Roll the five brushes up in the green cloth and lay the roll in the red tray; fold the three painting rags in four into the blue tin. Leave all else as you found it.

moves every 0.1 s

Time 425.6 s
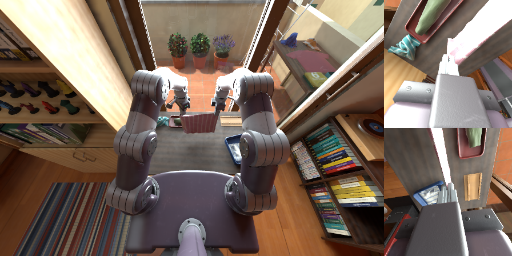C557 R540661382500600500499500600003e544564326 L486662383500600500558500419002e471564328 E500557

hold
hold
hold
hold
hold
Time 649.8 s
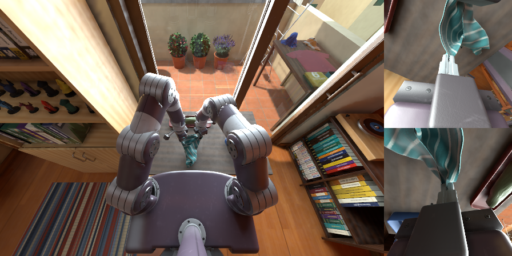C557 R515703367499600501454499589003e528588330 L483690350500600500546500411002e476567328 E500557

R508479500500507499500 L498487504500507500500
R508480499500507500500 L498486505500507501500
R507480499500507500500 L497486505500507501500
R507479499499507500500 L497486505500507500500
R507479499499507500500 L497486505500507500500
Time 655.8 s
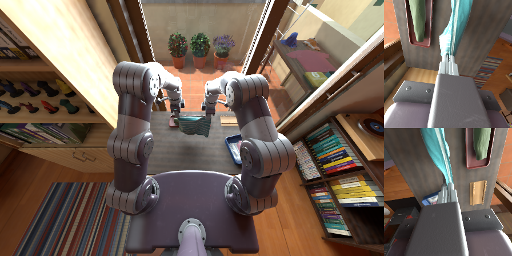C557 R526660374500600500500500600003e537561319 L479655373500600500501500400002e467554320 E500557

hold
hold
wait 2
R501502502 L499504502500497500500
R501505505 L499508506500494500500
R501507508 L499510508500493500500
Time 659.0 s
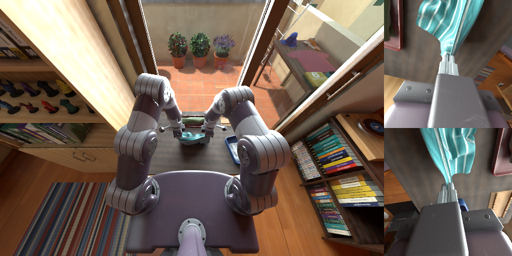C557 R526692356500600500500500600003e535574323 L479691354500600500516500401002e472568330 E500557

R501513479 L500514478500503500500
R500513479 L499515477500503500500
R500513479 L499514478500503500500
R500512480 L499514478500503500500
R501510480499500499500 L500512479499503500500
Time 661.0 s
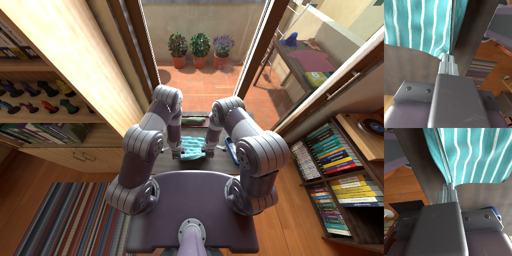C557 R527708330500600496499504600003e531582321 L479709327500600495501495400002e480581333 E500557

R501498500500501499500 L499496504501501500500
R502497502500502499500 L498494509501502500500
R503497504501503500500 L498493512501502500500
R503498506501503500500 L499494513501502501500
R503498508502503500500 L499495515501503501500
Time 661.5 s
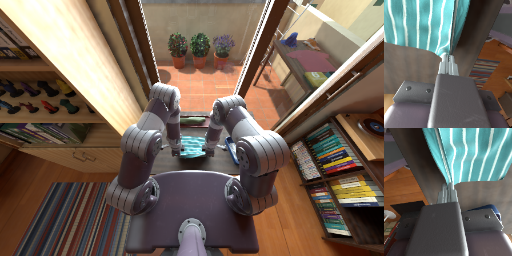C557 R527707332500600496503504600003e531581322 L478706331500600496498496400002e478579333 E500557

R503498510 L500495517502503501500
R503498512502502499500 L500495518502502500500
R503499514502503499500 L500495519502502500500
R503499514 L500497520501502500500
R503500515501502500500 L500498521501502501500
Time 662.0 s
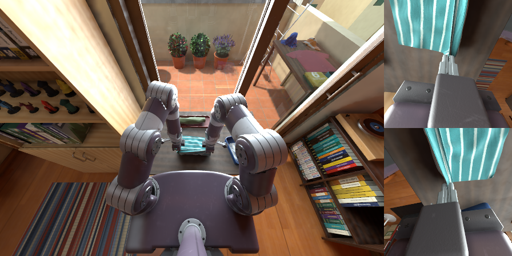C557 R528706339500600499506501600003e533581324 L479705341500600499494499400002e476578334 E500557

R504502515 L501500521
R504503516501501499500 L501502522501501500500
R503504516 L501504522
R503505516 L500505522
R503506515 L500506520
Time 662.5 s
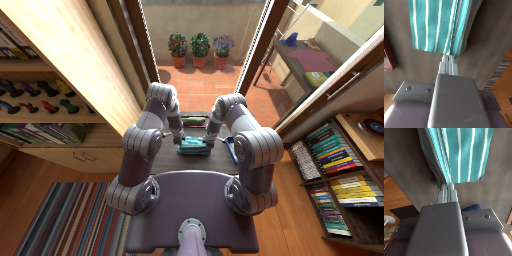C557 R529708348500600500508500600003e534585327 L480707352500600500492500400002e475581336 E500557

R503506515 L500507519
R503507512 L500508516
R502507510 L500508513
R502508508 L500509511
R502508507 L500510510
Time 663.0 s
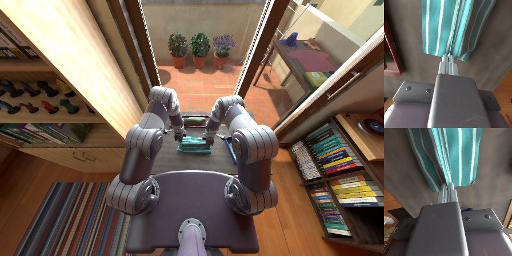C557 R530712354500600500508500600003e535590330 L480711360500600500492500400002e475587339 E500557

R503508507 L500510510
R503508508 L499509510
R502508508 L499509509
R502508506 L499508508
R502505503 L499505505
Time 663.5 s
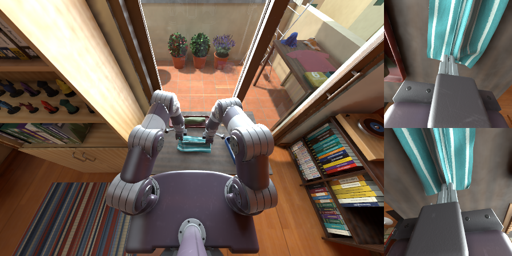C557 R530717359500600500508500600003e535595333 L481717365500600500492500400002e474594340 E500557

L499502503
hold
L499500500
hold
hold
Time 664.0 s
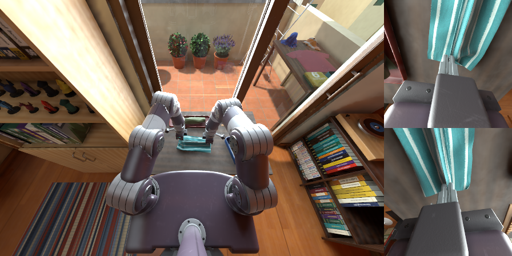C557 R530717359500600500508500600003e535596333 L481718366500600500492500400002e474595341 E500557

R501503500 L498502500
R501506500 L497506500
R502507500 L497507500
R502507500 L497507500
R502507499 L497508500
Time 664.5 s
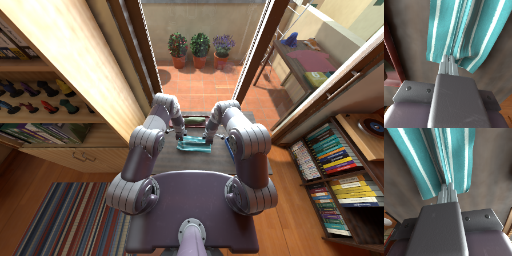C557 R530721360500600500508500600003e535598334 L481721366501600500492500400002e474598341 E500557

R502506499 L497507500
R502504499 L497504500
hold
hold
hold
R502500500500500500515 L498500501500500501516
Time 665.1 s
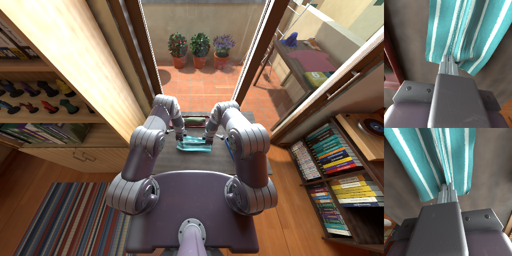C557 R530722360500600501508499600003e535600334 L480723366501600500492500400002e474600342 E500557

R502500502 L498500503
R501499504500500499500 L500499504
R500499504 L500498504
R500499502 L500499502
hold
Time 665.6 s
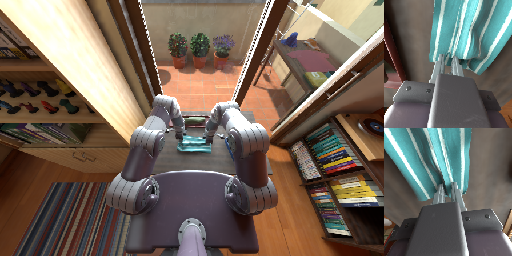C557 R531723362500600500508500600018e536601334 L480723368500600500492500400018e474600342 E500557

hold
hold
R500499502500500500526 L500499501500500500516
R500499505 L500499503
R501499507 L500499504
R501499506 L500499504
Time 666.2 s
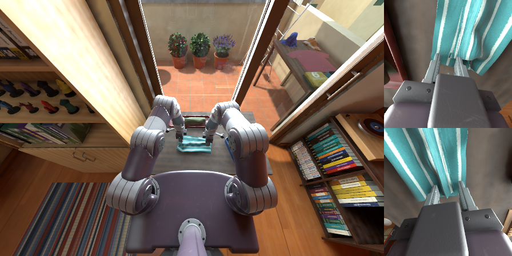C557 R531722364500600500508500600044e536602335 L480723369500600500492500400034e474601342 E500557

R500499503
hold
hold
R500499499
R500498500 L500498499
R500493500 L500493500
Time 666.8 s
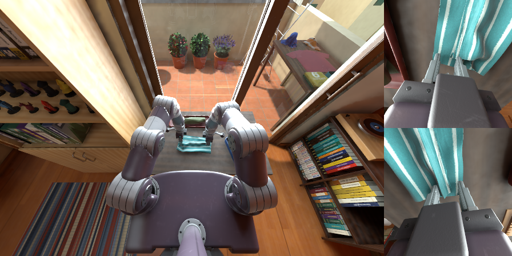C557 R531722365500600500508500600044e536602335 L480723370500600500492500400034e474601342 E500557

R500487500 L500487500
R500483500 L500484499
R500483500 L500484500
R500485500 L500486500
R500487500 L500487500
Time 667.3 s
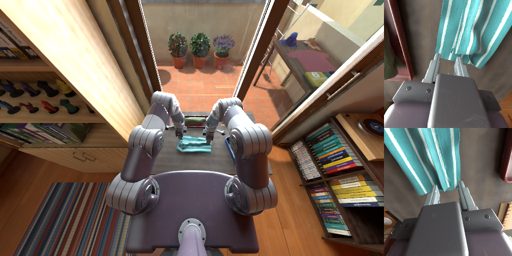C557 R531715365500600501508499600044e537595334 L480716371500600500492500400034e473595341 E500557

R500491499 L500491499
R500494499 L500494499
hold
hold
hold
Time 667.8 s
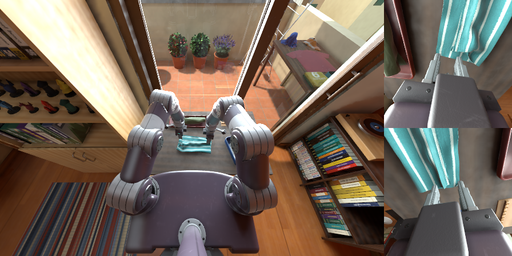C557 R531713365500600500508500600044e537593334 L480713371500600500492500400034e473593341 E500557

R499503496500499500486 L506503491500499500508
R498507492 L512507483501498500500
R497508490501499500500 L514509480501497500500
R497508490501498500500 L514508480
R497508491 L513509481500498500500
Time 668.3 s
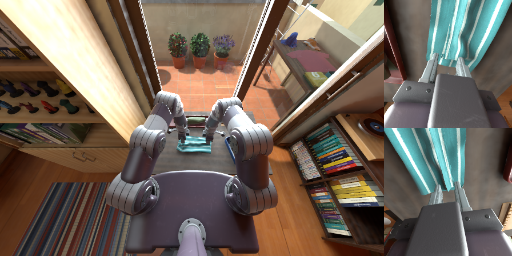C557 R530716362500600501506499600030e535595333 L485717363500600501495501400042e478594339 E500557

R498509493 L511509484500498500500
R499508495501499500500 L508509488
R499508496 L504509493
R499508497 L502508497
R499508499 L500507498
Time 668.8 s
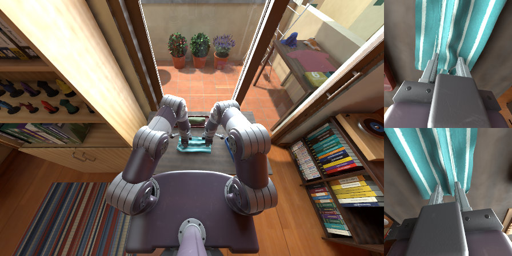C557 R530721360501600501504498600030e535599333 L489722359499600501497501400042e482597338 E500557

R500506500 L500506499
R500504499 L500505499
R500503499 L500503499
R500502499 L500502499
R500501499
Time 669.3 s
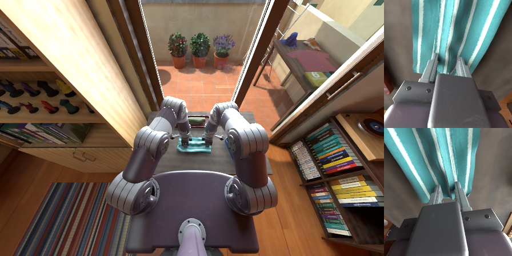C557 R530724360500600502504498600030e535601334 L489724358499600501497501400042e483600339 E500557

hold
hold
hold
R500500499500500500514 L500500499501499500508
hold
hold
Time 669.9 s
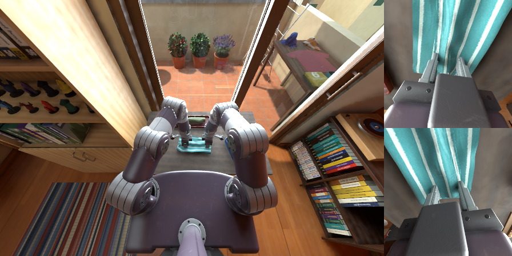C557 R530724360501600502504498600044e535601334 L489724358499600501498501400042e483600339 E500557

hold
hold
hold
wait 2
R500500499500500500511 L499500499500500500505
hold
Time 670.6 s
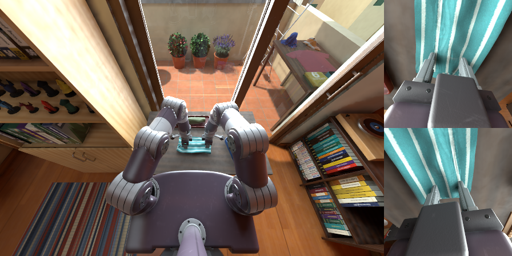C557 R530724360501600502504498600044e535601334 L489724359499600501498501400055e483600339 E500557

hold
hold
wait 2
R500494499 L500494499
R500488499 L500488499
R499485499500502500500 L499484500
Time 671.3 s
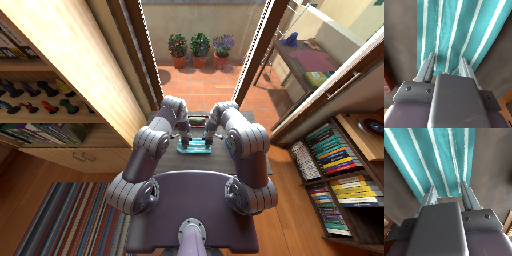C557 R530721360500600502504498600055e535599333 L489722358499600501498501400055e482598338 E500557

R500486498500504500500 L498485500500498500500
R500488499500508500500 L497487501500494500500
R500490498500512500500 L495490502500491499500
R499491498500515500500 L494492503500489499500
R499492498499517500500 L493492504500488500500
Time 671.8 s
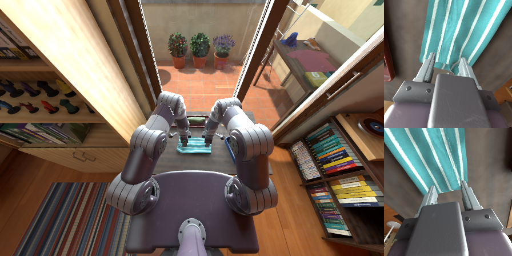C557 R529716360500600502521498598055e535594332 L487716360500600501510501400055e480592338 E500557

R499492498499518500500 L493492504500488500500
R500492498500518500500 L494492503499487500500
R500492498500517500500 L494492503499487500500
R500493498500518500500 L493492503500487500500
R499493498500518500500 L493493503500488500500
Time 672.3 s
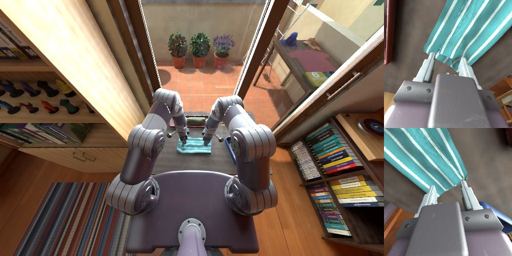C557 R529712359501600501552499586055e535591331 L484712362500600501532501405055e477589338 E500557

R499493498500518500500 L493493503500488500500
R500492498500517500500 L494493503500487500500
R500494497499517500500 L494493503500487500500
R499495497499518500500 L495494503500487500500
R499497498500518500500 L495496502500487500500
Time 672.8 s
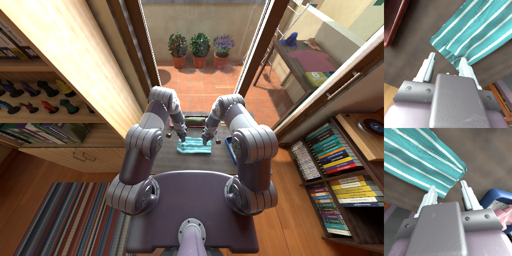C557 R529709358500600500576500564055e535588331 L481709364500600500553500415055e474587338 E500557

R499498498500518501500 L496497501500486500500
R499499497500518501500e502502497 L496497501500486500500e498500501
R499499497500518500500 L497497502500486500500e497501502
R500500497500518500500 L497498501500487500500
R499499497500518501500 L496497502500487500500
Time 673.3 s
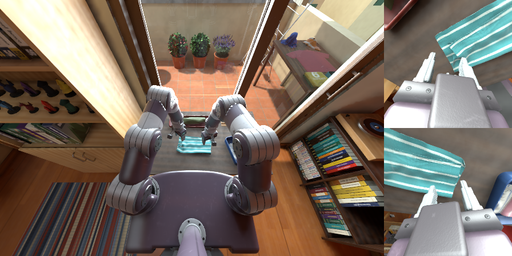C557 R529709357500600500593501536055e535588329 L479708365500600500573500432055e473586339 E500557

R499499497500518501500 L496497502500486500500
R499499498500518500500 L497497502500486500500
R499500497500518500500 L497497501500486500500
R499500497500517500500 L497497501500487500500
R500499497500514500500 L497498501500489500500
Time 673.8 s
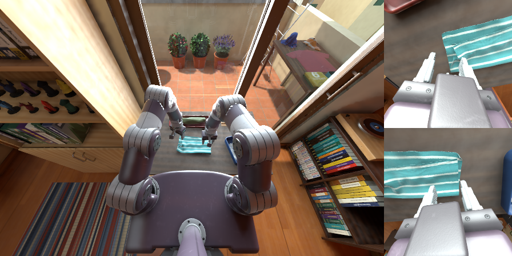C557 R528709356499600500600501504055e535588329 L477707366500600500588500452055e471586339 E500557

R500499498500510501500 L498498501500493500500
R500499498500506501500 L499499500500496500500
hold
R500499499
hold
hold
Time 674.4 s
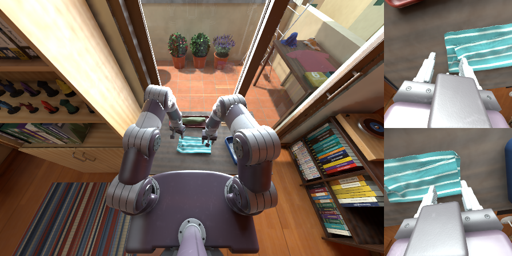C557 R528709356498600500600502494055e535587329 L477707367500600500591500458055e471586339 E500557

L502504498500495500481
L504509497500490500500
L506512496500488500500
L506512496501488500500
L506512496501488500500
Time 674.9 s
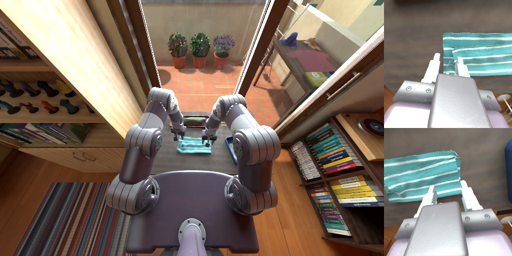C557 R528709356498600500600502494055e535587329 L479712366499600500596501473036e473590340 E500557

L505512496500488499500
L505512496500489499500
L504511497500491500500
L503510498500494500500
L502510498500496500500
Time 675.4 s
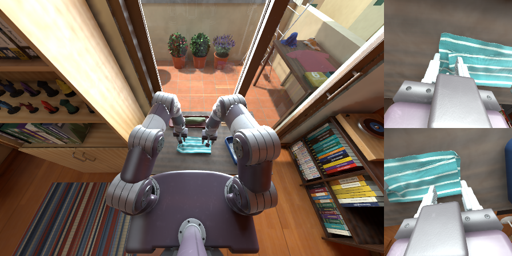C557 R528709356498600500600502494055e535587329 L481718365500600499600500491036e475595340 E500557

L501509499
L500509499
L500509499
L500508499
L500505499
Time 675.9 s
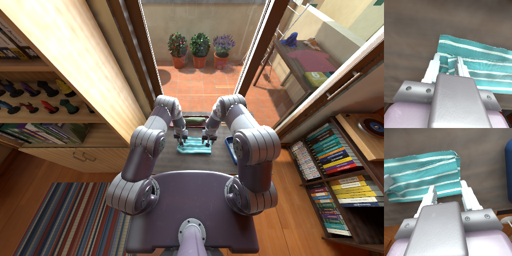C557 R528709356498600500600502494055e535587329 L481724364500600499600500493036e476600341 E500557

hold
hold
hold
L500499499500500500497
hold
hold
